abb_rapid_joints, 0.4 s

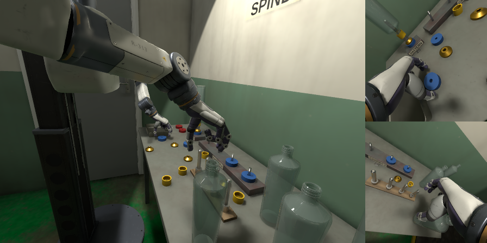R joints 64 87 -83 131 44 -54 60, 439 -339 962, 0 0 -100, 100 0 0, 70, tips 15 4 124, 24 90 125, 7 89 126, -10 41 66, -21 39 60. L joints 41 67 -104 125 -10 -58 101, 338 259 759, 0 0 -100, -100 0 0, 74, tips 15 -2 125, 24 -91 125, 7 -91 125, -10 -40 66, -21 -39 59. Torso joints 749. Base. Camera 304 -748 1166, 15 94 -30, 99 -15 4
T_ROB_R: MoveAbsJ [64.0,87.0,-82.9,131.3,44.3,-53.8,59.5], vmax, fine, tool0;
T_ROB_R: g_MoveTo 70.1;
T_ROB_R: Set_thumb [14.9,4.4,124.2];
T_ROB_R: Set_index [24.1,89.5,125.2];
T_ROB_R: Set_middle [6.6,89.3,125.5];
T_ROB_R: Set_ring [-10.0,40.5,66.0];
T_ROB_R: Set_little [-21.5,38.7,59.7];
T_ROB_L: MoveAbsJ [40.9,67.2,-103.7,125.0,-10.2,-58.3,100.7], vmax, fine, tool0;
T_ROB_L: g_MoveTo 73.7;
T_ROB_L: Set_thumb [15.1,-2.4,124.6];
T_ROB_L: Set_index [23.8,-91.0,125.5];
T_ROB_L: Set_middle [6.7,-91.2,125.3];
T_ROB_L: Set_ring [-9.8,-40.0,65.8];
T_ROB_L: Set_little [-21.3,-39.2,59.4];
Set_torso [748.9];
Set_base [0.0,0.0,0.0];

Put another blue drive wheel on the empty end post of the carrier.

T_ROB_R: MoveAbsJ [64.0,87.0,-82.9,131.3,44.4,-53.9,59.5], vmax, fine, tool0;
T_ROB_R: g_MoveTo 70.3;
T_ROB_R: Set_thumb [14.9,4.3,124.2];
T_ROB_R: Set_index [24.1,90.1,125.4];
T_ROB_R: Set_middle [6.6,89.2,125.5];
T_ROB_R: Set_little [-21.2,38.7,59.8];
T_ROB_L: MoveAbsJ [39.9,65.3,-104.5,121.6,-12.2,-57.3,102.7], vmax, fine, tool0;
T_ROB_L: g_MoveTo 65.0;
T_ROB_L: Set_thumb [15.1,-6.3,124.6];
T_ROB_L: Set_index [23.8,-86.0,125.5];
T_ROB_L: Set_middle [6.7,-86.2,125.3];
T_ROB_L: Set_ring [-9.9,-40.1,66.3];
T_ROB_L: Set_little [-21.3,-38.9,59.1];
Set_base [-0.3,-0.1,0.0];
